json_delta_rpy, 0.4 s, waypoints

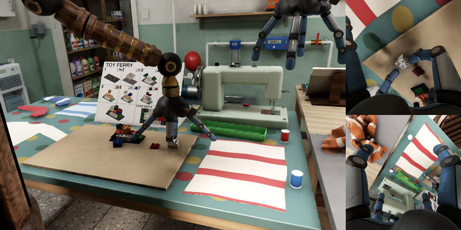R 648 -363 1102, 0 0 -100, 0 100 0, 195, tips 0 -110 179, 109 0 179, 0 109 179, -109 0 179. L 583 9 792, -1 0 -100, -92 -38 1, 41, tips 0 30 162, 146 0 157, 0 -30 163, -146 0 158. Camera -168 -441 1225, 81 48 -35, 49 -87 -5

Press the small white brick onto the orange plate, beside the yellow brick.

{"right": {"position": {"x": 0.1, "y": -0.3, "z": -0.2}, "rotation": {"roll": 0.0, "pitch": 0.1, "yaw": -0.1}, "thumb": {"thumb_x": 0.0, "thumb_y": 0.1, "thumb_z": 0.0}}, "left": {"position": {"x": 0.7, "y": 0.4, "z": -11.3}, "rotation": {"roll": 0.0, "pitch": -0.1, "yaw": 0.0}, "grip": 0.14, "thumb": {"thumb_x": 0.0, "thumb_y": -5.7, "thumb_z": -1.0}, "index": {"index_x": -0.5, "index_y": 0.0, "index_z": 0.6}, "middle": {"middle_x": 0.0, "middle_y": 7.3, "middle_z": -1.9}, "ring": {"ring_x": 1.0, "ring_y": 0.0, "ring_z": 0.0}}}
